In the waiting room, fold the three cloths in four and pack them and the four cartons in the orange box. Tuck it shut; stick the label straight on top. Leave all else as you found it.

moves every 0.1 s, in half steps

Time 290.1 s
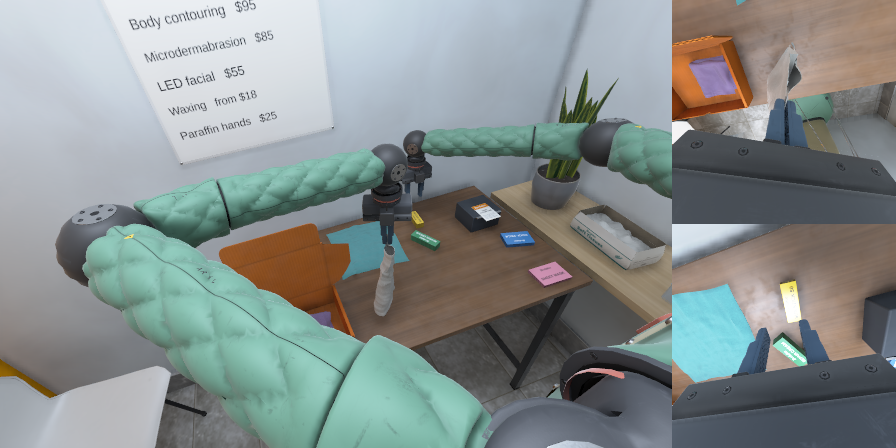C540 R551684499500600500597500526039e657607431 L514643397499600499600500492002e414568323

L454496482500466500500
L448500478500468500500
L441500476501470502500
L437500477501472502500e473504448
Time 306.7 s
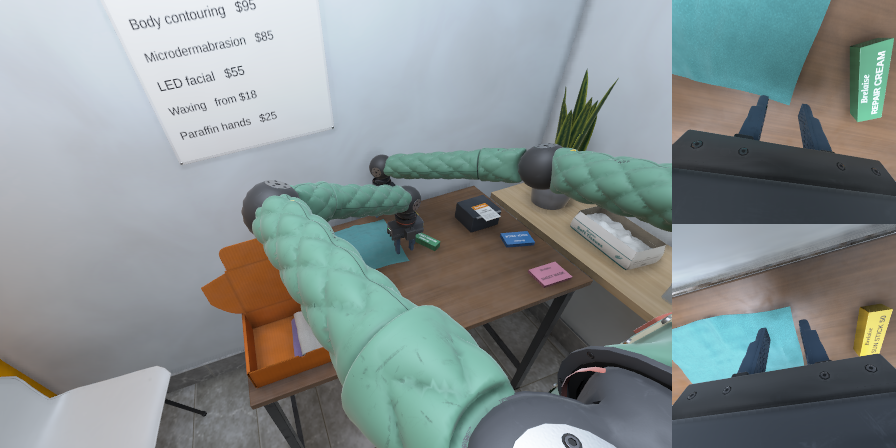C540 R521706502499600500596501529039e621618427 L535706450499600499596501529040e459591368

hold
hold
hold
R499496498
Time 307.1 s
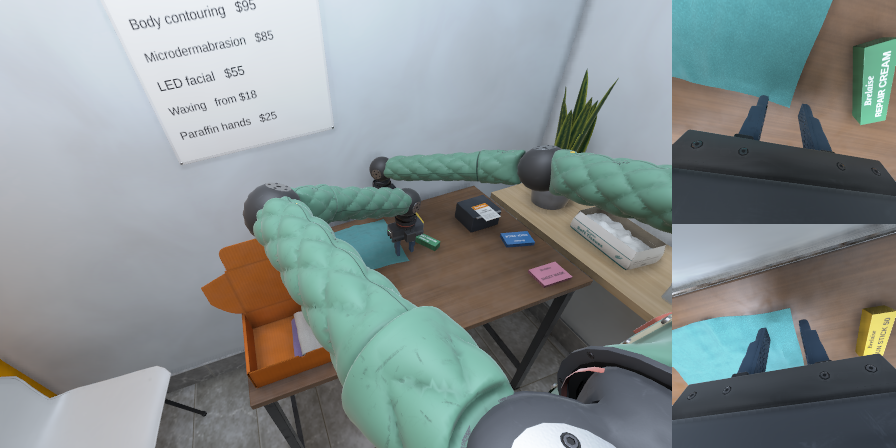C540 R522707502499600500596501529039e621619427 L535707450499600500596501529040e459592368

hold
hold
L497498497
L497496497
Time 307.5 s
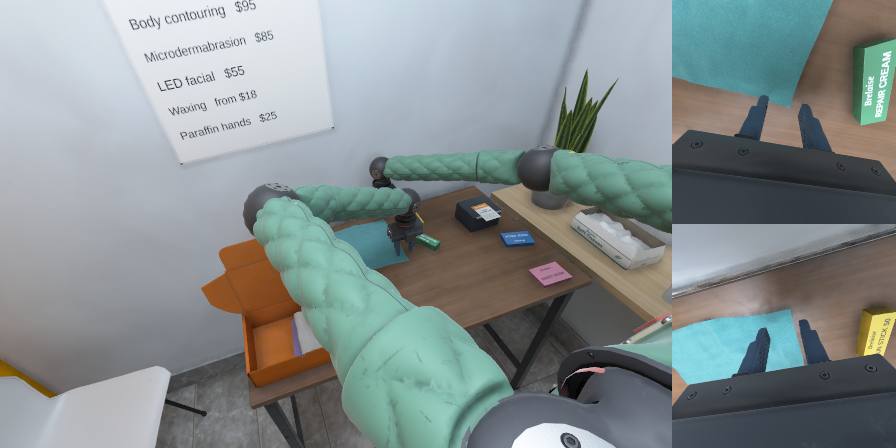C540 R521707503499600500596501529039e620619427 L535707450499600500596501529040e459592368

hold
hold
hold
Le516502509
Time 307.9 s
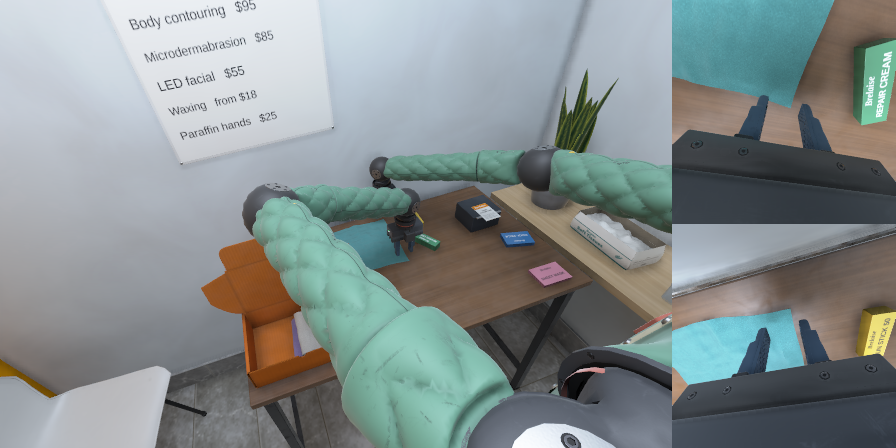C540 R521707503499600500596501529039e620619427 L535707450499600500596501529040e459592368

Le525480517
Le534466524
L501496497e539464527
Le535472522
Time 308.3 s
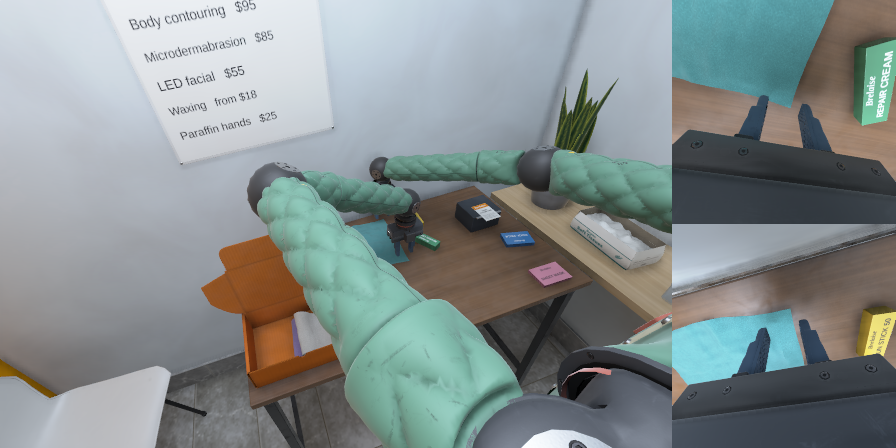C540 R521707502499600500596501529039e620619427 L535707449499600500596501529040e463582371

hold
hold
hold
hold
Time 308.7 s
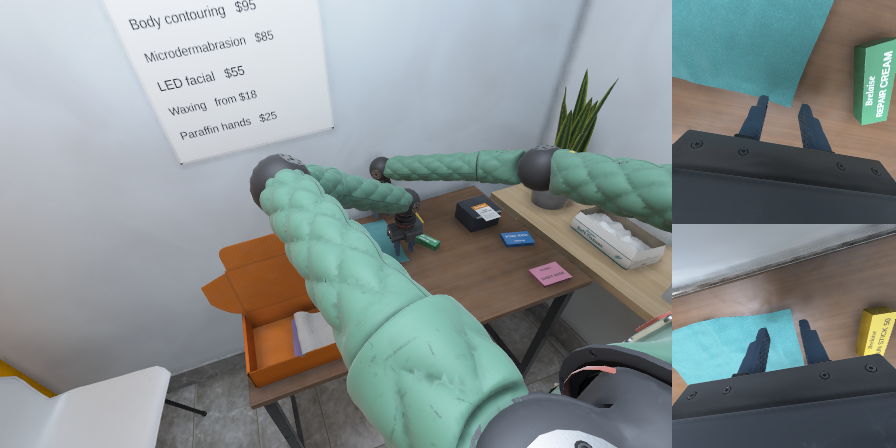C540 R521707502499600500596501529039e620618427 L535707449499600500596501529040e465579372

hold
R501502496 L500504500
R501510496 L500510500
R501516496 L498514501
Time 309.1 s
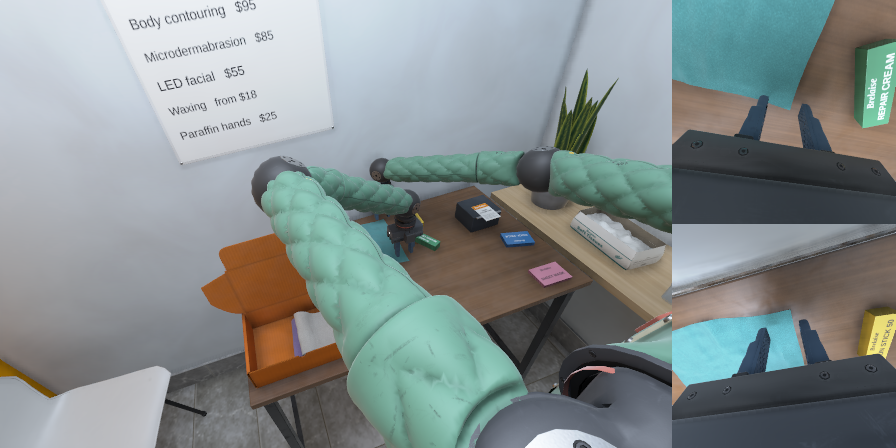C540 R521709502499600500596501529039e620619426 L535709450499600500596501529040e465580372

R499514496498498501500 L498514501
R499514496 L498516501
R499512496500500500500 L498514501
R499512496 L498514501
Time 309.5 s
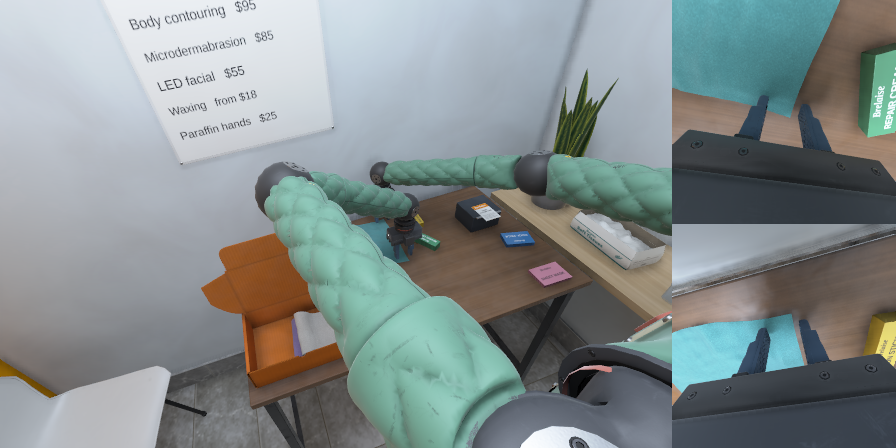C540 R521713502499600499596501530039e618621425 L534713451499600500596501529040e466583373

R501510496 L498512501
R501506496 L500508500
Le515518507
R499496498
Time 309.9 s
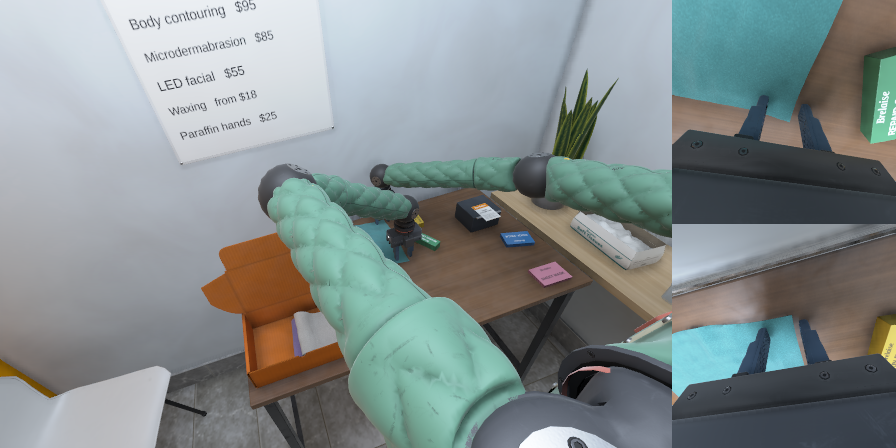C540 R521715502499600499596501529039e618622425 L534715451499600500596501529040e467585373

hold
hold
hold
R498496494
R496494495
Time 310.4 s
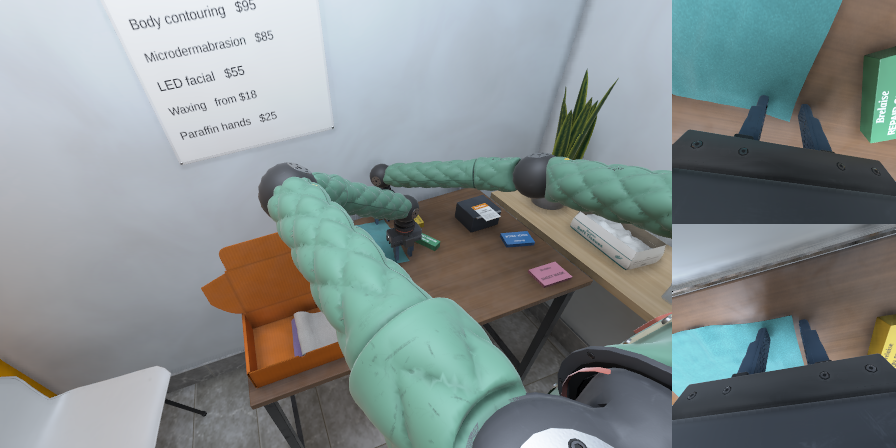C540 R521715502499600499596501529039e618623425 L534715451499600500596501529040e467584373

hold
hold
hold
R501498496
R501502496 L499500496
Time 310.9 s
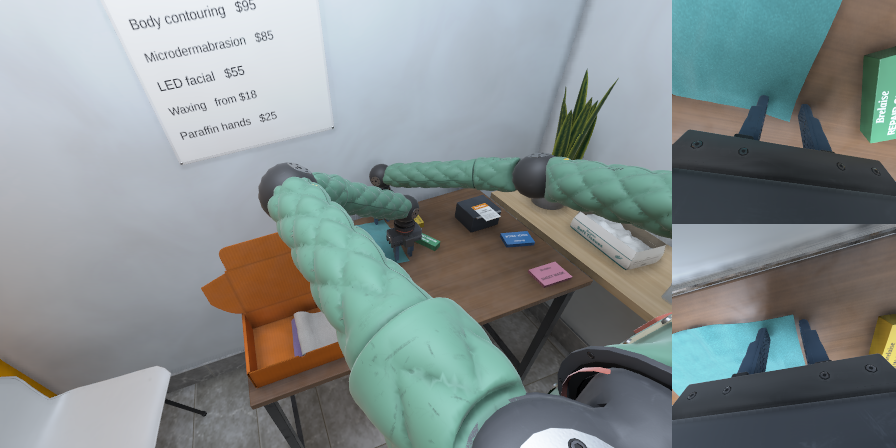C540 R521715502499600499596501529039e617623425 L535715451499600500596501529040e467584373

R499504496 L499504496
R499504498 L499506498
R499504498 L499506498
R501504496 L499506498
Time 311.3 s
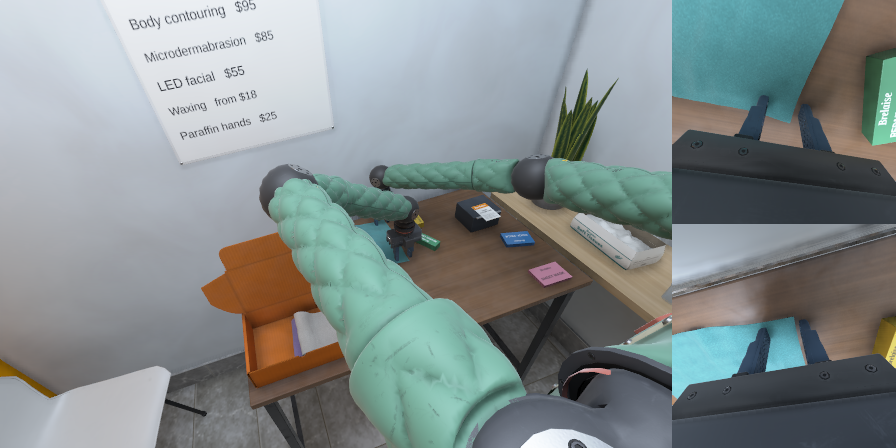C540 R521716502499600499596502529039e616623424 L534715451499600500596501529040e468585373

R501506496
hold
hold
hold
R499506496500500500496 L499506496500498500495
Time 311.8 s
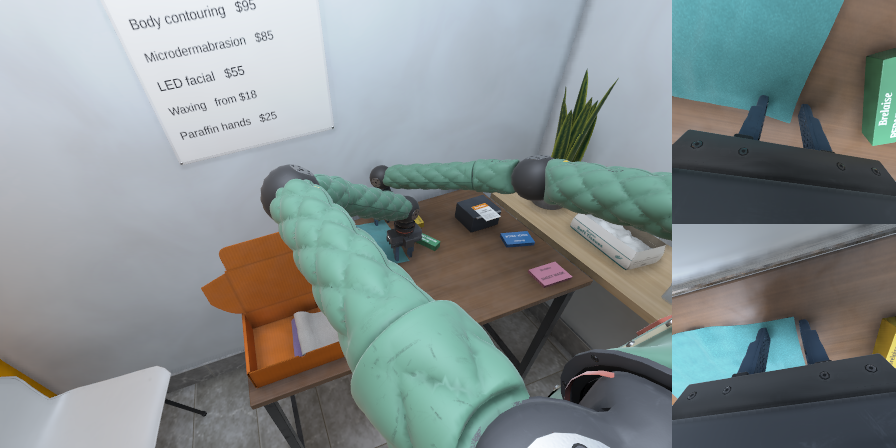C540 R521716502498600499596502529039e616624424 L534715451498600499596502529040e468586373

L497504497
R496506495499500498491 L496504495502500499491
L496504495
R496504495501500497494 L496504495499500498493
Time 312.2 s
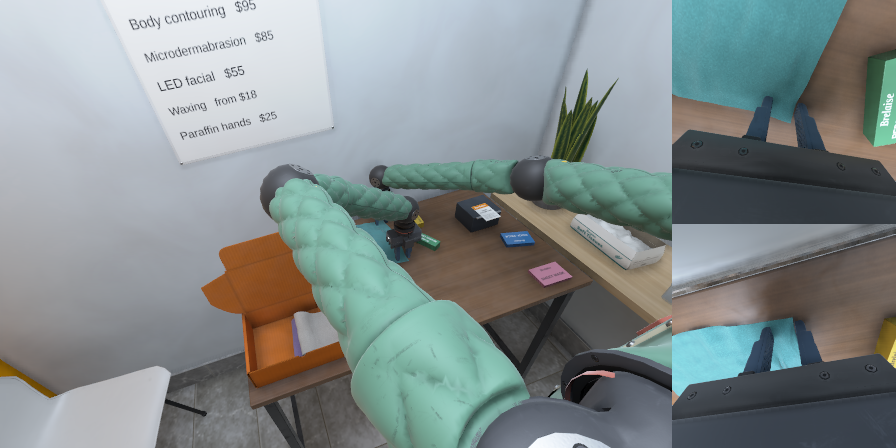C540 R520716502498600499596502529030e615624424 L534715451498600500596502529030e468585373

R495504493 L494504496499500498500
R495504493500500500495 L496504495499500498496
L494504496
R498504494500500500496 L496504495500500500494
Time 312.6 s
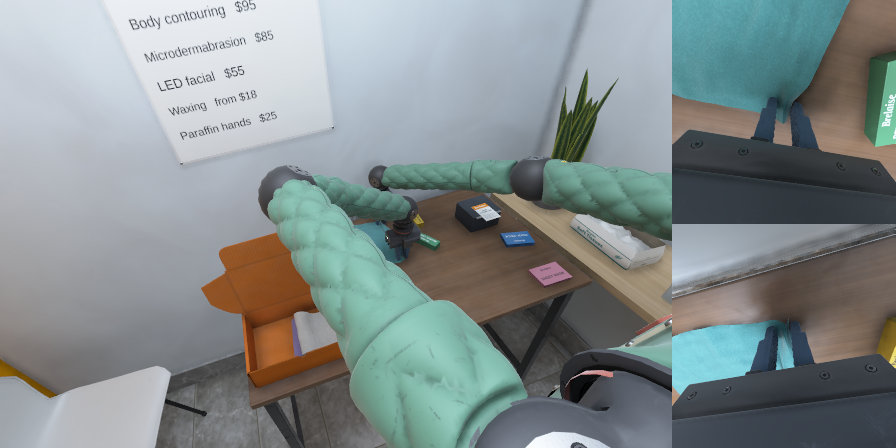C540 R520716502498600499596502529018e615624424 L533715451499600499596502529019e467586373

R495504493 L494504494
R495504493499500498495 L494504496502500499497
R494504494 L494504494
R495504493500500500497 L494504494500500500497
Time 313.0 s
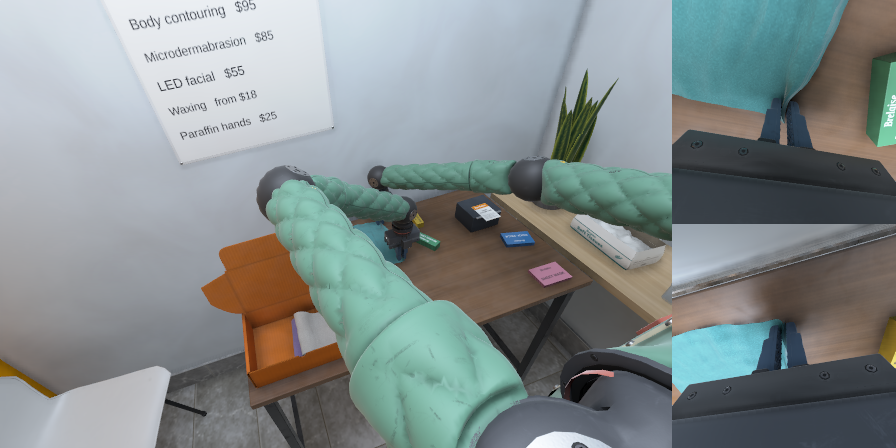C540 R519716502498600499596502529009e614624424 L533715451499600500596501529010e466585372

R495504493
R496504495 L494506496500500500495
R495504493 L494504494
hold
